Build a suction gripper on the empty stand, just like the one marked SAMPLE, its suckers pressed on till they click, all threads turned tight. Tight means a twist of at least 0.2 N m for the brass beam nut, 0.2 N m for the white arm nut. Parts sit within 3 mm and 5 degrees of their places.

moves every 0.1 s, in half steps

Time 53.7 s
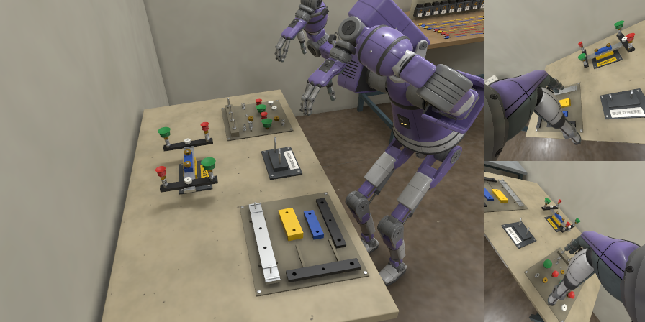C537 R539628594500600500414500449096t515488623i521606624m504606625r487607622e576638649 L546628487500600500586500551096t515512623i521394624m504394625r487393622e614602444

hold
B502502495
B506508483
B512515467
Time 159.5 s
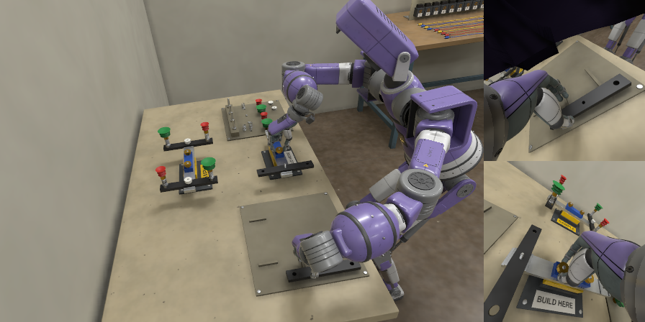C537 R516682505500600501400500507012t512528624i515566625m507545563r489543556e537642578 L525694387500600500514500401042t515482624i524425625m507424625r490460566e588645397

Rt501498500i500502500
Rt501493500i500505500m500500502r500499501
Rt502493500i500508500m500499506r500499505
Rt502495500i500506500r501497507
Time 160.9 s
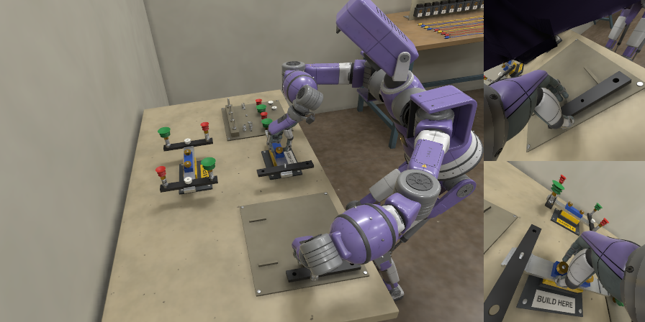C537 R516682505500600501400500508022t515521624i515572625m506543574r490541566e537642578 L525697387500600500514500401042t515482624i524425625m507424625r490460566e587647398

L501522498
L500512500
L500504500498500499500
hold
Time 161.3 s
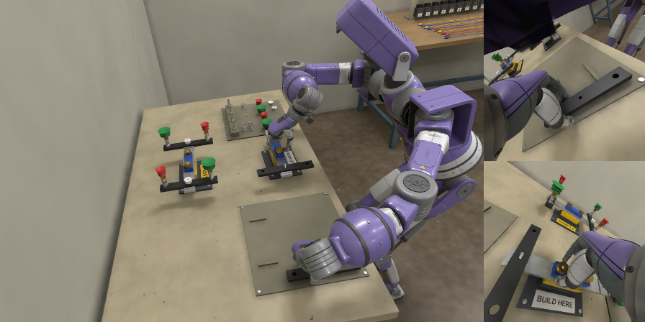C537 R516682505500600500400500508022t515521624i515572625m506543574r490541566e537642578 L525700387500600500514500401042t515482624i524425625m507425624r490460566e586648398

Lt500498500i500502500m500502501
Lt500492500i500508500m500507501
Lt500489500i500512500m500511501
Lt500489500i500511500m500512500
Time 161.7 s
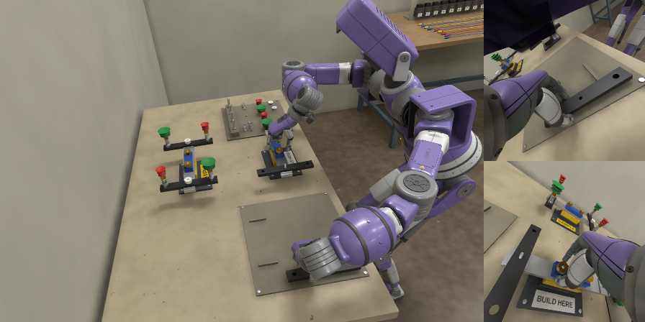C537 R516682505500600500400500508022t515521624i515572625m506543574r490541566e537642578 L525700387500600500514500401030t515476624i524431625m507430625r490460566e586648398

Lt501492499i500504499m499504499r500500499
Lt502478493i498509497m499508496r500500497
Lt504464485i498516494m499514493
Lt504463483i498518493m499516493r500500497
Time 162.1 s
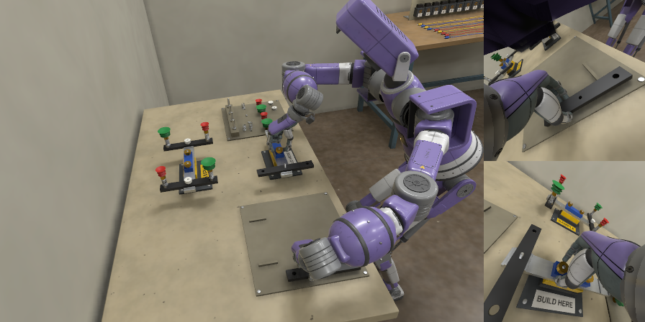C537 R516682505500600501400500508022t515521624i515572625m506543574r490541566e537642578 L525700387500600500514500401024t515472624i523433625m506432624r490460564e586648398

Lt505463483i498521493m499519493r500500497
hold
Lr500500497
Lr500499497
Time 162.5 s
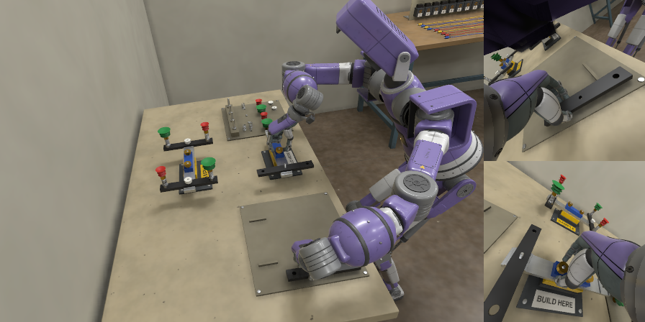C537 R516682505500600500400500508022t515521624i515572625m506543574r490541566e537642578 L525700387500600500514500401024t515472624i525433625m506433625r490460561e586648398

hold
R498496499 L500500500t504466485i497519493m500517493r500499497
R500478500e501474504 L499482508t504467486
R501462504e503450509 L497462522i497518494m499516494r500499498
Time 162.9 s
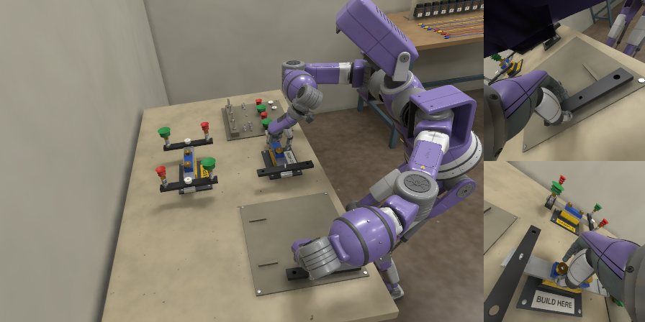C537 R516680505500600500400500508022t515521624i515572625m506543574r490541566e537640579 L524698387500600500514500401024t515472624i525433625m507433625r490459557e587647398

R501462534500502500500e513442538 L492460556t504468487
R503472568500504500500e523458564 L485468590r500499499
R501486593500508500500e532482584 L482474606
R502500604501508498500e540500595 L484476608
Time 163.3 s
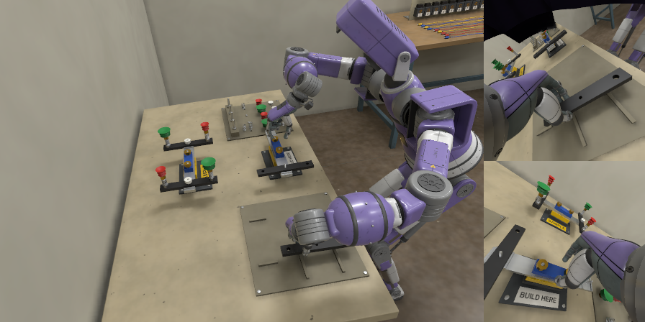C537 R516674518499600500401499511022t515521624i515572625m506543574r490541566e542632591 L522691404500600499514499401024t515472624i524433625m506433625r490457556e592645395

R502506610501508498500 L484478608
R503508608500508500500 L482478606e490492505
R503510606500508500500 L482478608e482492509
R504510609500510500500 L482476608e475490513
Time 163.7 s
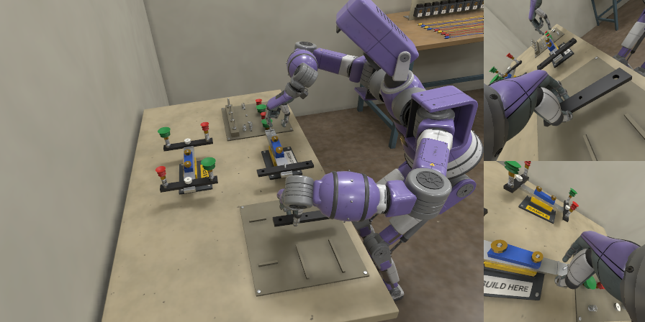C537 R517676541500600500401500517022t515521624i515572625m506543574r490541566e555635612 L518686427500600499514499401024t515472624i524433625m506433625r490457556e590643396

R504514609501510498500 L484478606e472492516
R503516606503508499500 L482478606e466490520
R501520606502508501500 L482478606
R501520606500508500500 L482478606
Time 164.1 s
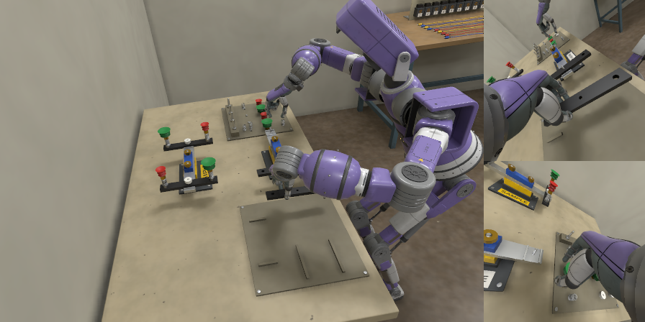C537 R518679565500600500403500523022t515521624i515572625m506543574r490541566e574638628 L515682451500600499514499401024t515472624i524433625m506433625r490457556e582641400

R503520606500508500500 L484476606
R503520608500508500500 L484476608e448486542
R503520606500508500500 L482480606e449482546
R503520606502508501500 L482484606e450484551
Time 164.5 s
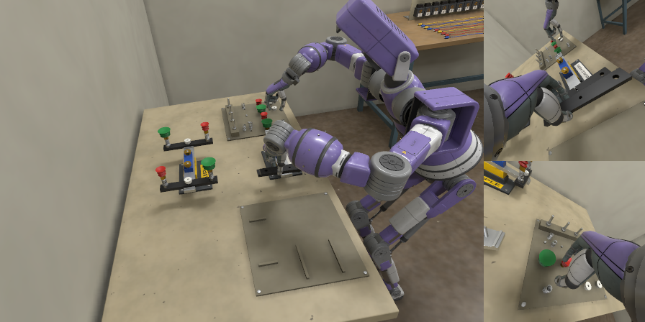C537 R519683588500600500404500529022t515521624i515572625m506543574r490541566e594640636 L511677474500600499514499401024t515472624i524433625m506433625r490457556e572639409

R503520608502510501500 L482488608e450488555
R503520606500510500500 L482490606e450490562
R503526602500508500500 L482492608e453492567
R504532592500506500500 L482494608e455486574
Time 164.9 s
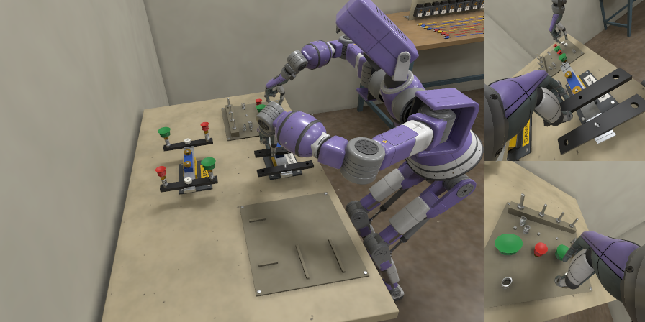C537 R519688611501600500406500535022t515521624i515572625m506543574r490541566e609641639 L508675497500600499514499401024t515472624i524433625m506433625r490457556e561636423

R503536568500506500500 L483498610
R500536538 L484498608
R499524516 L484502608
L482502608e471494594
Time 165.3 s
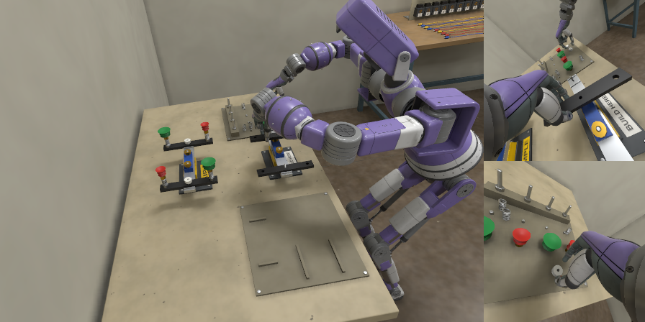C537 R520695621501600500407501537022t515521624i515572625m506543574r490541566e613641639 L504675521501600499514499401024t515472624i524433625m506433625r490457556e552635442

L482504606e479492596
L484506602t503469487m500515494r500499500
L487514578
L491518546
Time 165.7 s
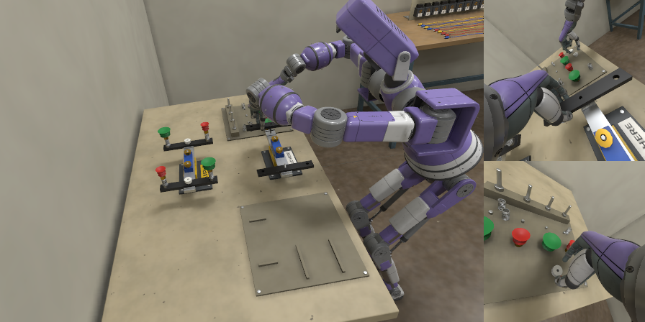C537 R520695621501600500407500537022t515521624i515572625m506543574r490541566e613641639 L501676542501600499514499401024t515472624i524433625m506433625r490457556e549635462

L496512520
hold
L500500500
hold
hold
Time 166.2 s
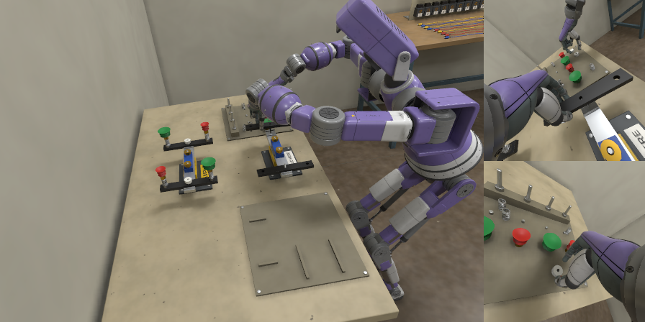C537 R520695621501600500407500537022t515521624i515572625m506543574r490541566e613641639 L500678545500600500514500401024t515472624i524433625m506433625r490457556e548636465

L499500497502496501500
L501502496503494499500
L501506496
L501510498
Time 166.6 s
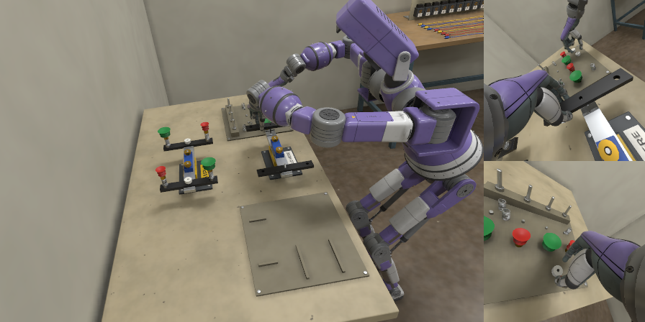C537 R520695621501600500407500537022t515521624i515572625m506543574r490541566e613641639 L501679544500600501516501401024t515472624i524433625m506433625r490457556e548636463

L500512500
L500512500
L500510500
L501510498
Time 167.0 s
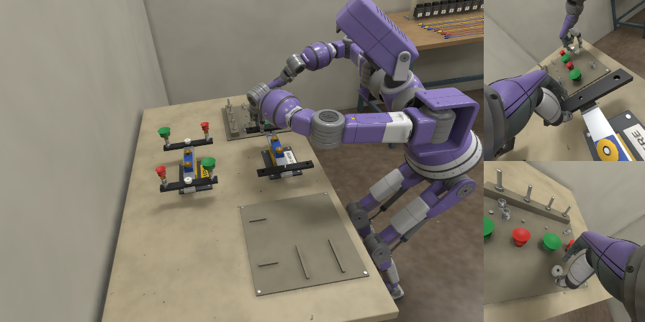C537 R520695621501600500407500537022t515521624i515572625m506543574r490541566e613641639 L500681544500600501516501401024t515472624i524433625m506433625r490457556e548638463

L501510498
L500512500
L500512500
L500510500
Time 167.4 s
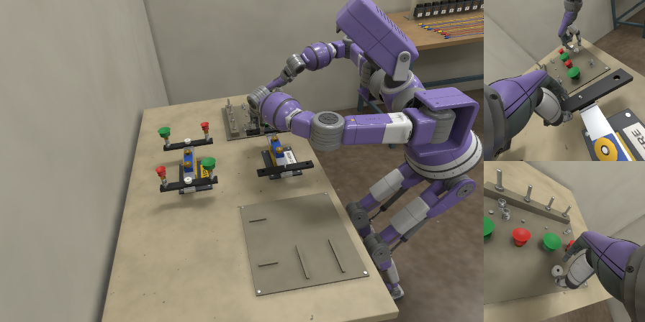C537 R520695621501600500407500537022t515521624i515572625m506543574r490541566e613641639 L501684544500600501516501401024t515472624i524433625m506433625r490457556e548639463

L500510500
L500510500
L500510500
L500508500
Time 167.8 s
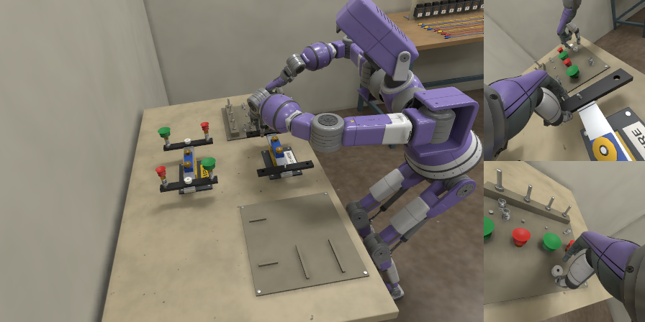C537 R520695621501600500407500537022t515521624i515572625m506543574r490541566e613641639 L500686544500600501516501401024t515472624i524433625m506433625r490457556e548641463

hold
Lt504468487i497519494
hold
Lt504472490i497516495m500513496
Lt501488497i499507498m500506498
Lt500501500i501500500m499500500
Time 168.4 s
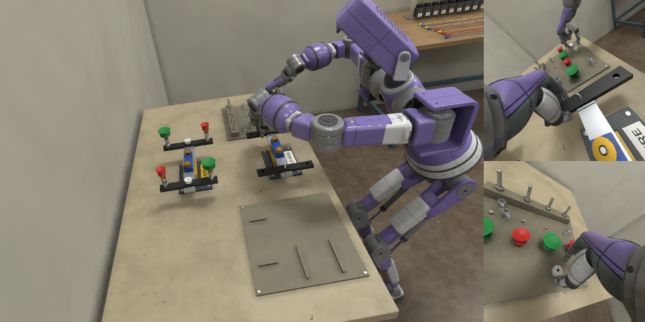C537 R520695621501600500407500537022t515521624i515572625m506543574r490541566e613641639 L500686544500600501516501401025t515473624i523433625m507433625r490457556e548641463

Lt500501500i501499500m499499500
Lt500501500i500498500m500498500
Lt500501500i500498500m500498500
Lt500504500i500496500m500496500
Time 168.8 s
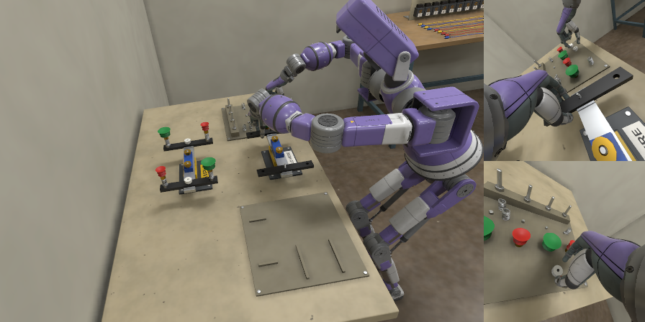C537 R520695621501600500407500537022t515521624i515572625m506543574r490541566e613641639 L501687544501600501516501401030t514475624i524431626m506430625r490457556e548641463

Lt500509500i500493500m500492500r500502504
Lt500507500i500494500m500494500r500501505
Li500497500m500498500r500501505
Lt501501500r500501506
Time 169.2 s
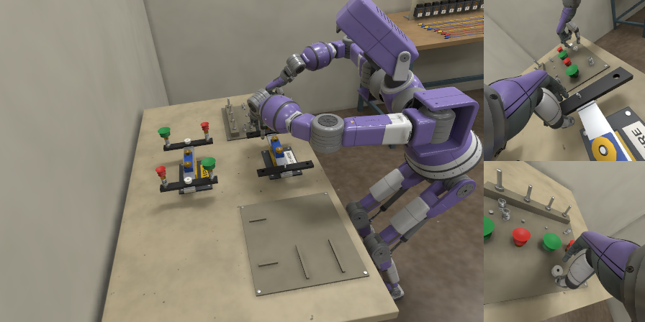C537 R520695621501600500407500537022t515521624i515572625m506543574r490541566e613641639 L501687544500600501516501401043t514482624i524425626m506424625r490458561e548641463

Lm500501500
Lr500502504
Lr500501502
Lt500499500
hold
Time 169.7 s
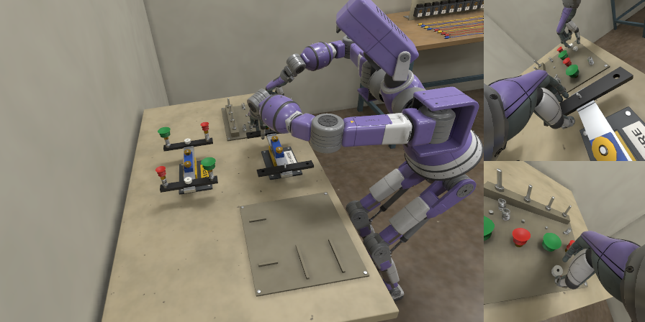C537 R520695621501600500407500537022t515521624i515572625m506543574r490541566e613641639 L500687544500600501516501401042t515482624i524425626m506425625r490460566e548641463

R500512500
R499528502499502502500
R497532501
R500526500
